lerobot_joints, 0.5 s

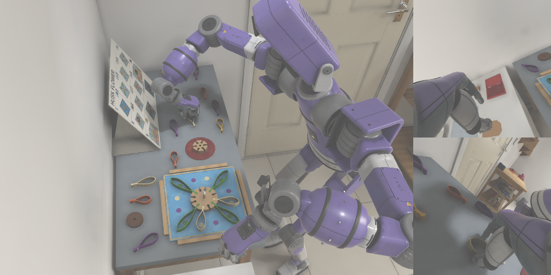R joints 124 73 -124 95 -74 95 25, 326 -420 16, 0 0 -100, -99 11 0, 16, tips 15 25 124, 15 69 125, 6 43 74, -10 40 66. L joints 124 75 -83 122 69 -74 50, 498 283 221, 0 1 -100, -100 -1 0, 20, tips 15 -22 124, 15 -71 125, 7 -43 74, -10 -40 66. Torso joints 394. Base. Camera 742 635 1106, -29 -61 -74, -90 43 -1
{"right_j1.pos": 124.3, "right_j2.pos": 73.2, "right_j3.pos": -123.6, "right_j4.pos": 95.3, "right_j5.pos": -74.5, "right_j6.pos": 94.8, "right_j7.pos": 24.6, "right_grip.pos": 17, "right_thumb_x.pos": 15.2, "right_thumb_y.pos": 25.2, "right_thumb_z.pos": 124.3, "right_index_x.pos": 15.3, "right_index_y.pos": 69.3, "right_index_z.pos": 125.3, "right_middle_x.pos": 6.4, "right_middle_y.pos": 43.5, "right_middle_z.pos": 74.4, "right_ring_x.pos": -9.9, "right_ring_y.pos": 39.9, "right_ring_z.pos": 66.1, "left_j1.pos": 123.8, "left_j2.pos": 75.0, "left_j3.pos": -83.2, "left_j4.pos": 122.1, "left_j5.pos": 69.1, "left_j6.pos": -74.2, "left_j7.pos": 49.6, "left_grip.pos": 21, "left_thumb_x.pos": 14.9, "left_thumb_y.pos": -22.1, "left_thumb_z.pos": 124.2, "left_index_x.pos": 15.2, "left_index_y.pos": -71.4, "left_index_z.pos": 125.0, "left_middle_x.pos": 6.7, "left_middle_y.pos": -43.5, "left_middle_z.pos": 73.7, "left_ring_x.pos": -9.8, "left_ring_y.pos": -40.3, "left_ring_z.pos": 65.7, "t1.pos": 393.5, "forward.pos": 0.0, "left.pos": 0.0, "turn_left.pos": 0.0}

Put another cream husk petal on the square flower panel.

{"right_j1.pos": 125.1, "right_j2.pos": 73.8, "right_j3.pos": -123.1, "right_j4.pos": 96.0, "right_j5.pos": -74.5, "right_j6.pos": 96.0, "right_j7.pos": 25.0, "right_grip.pos": 1, "right_thumb_x.pos": 16.0, "right_thumb_y.pos": 33.2, "right_thumb_z.pos": 122.5, "right_index_x.pos": 16.3, "right_index_y.pos": 61.0, "right_index_z.pos": 123.5, "right_middle_x.pos": 6.4, "right_middle_y.pos": 43.5, "right_middle_z.pos": 71.4, "right_ring_x.pos": -9.9, "right_ring_y.pos": 39.9, "right_ring_z.pos": 63.1, "left_j1.pos": 123.8, "left_j2.pos": 75.1, "left_j3.pos": -83.2, "left_j4.pos": 122.1, "left_j5.pos": 69.1, "left_j6.pos": -74.2, "left_j7.pos": 49.6, "left_grip.pos": 21, "left_thumb_x.pos": 15.0, "left_thumb_y.pos": -21.9, "left_thumb_z.pos": 124.2, "left_index_x.pos": 15.2, "left_index_y.pos": -71.2, "left_index_z.pos": 125.0, "left_middle_x.pos": 6.7, "left_middle_y.pos": -43.5, "left_middle_z.pos": 73.8, "left_ring_x.pos": -9.8, "left_ring_y.pos": -40.6, "left_ring_z.pos": 65.3, "t1.pos": 393.5, "forward.pos": 0.0, "left.pos": 0.0, "turn_left.pos": 0.0}
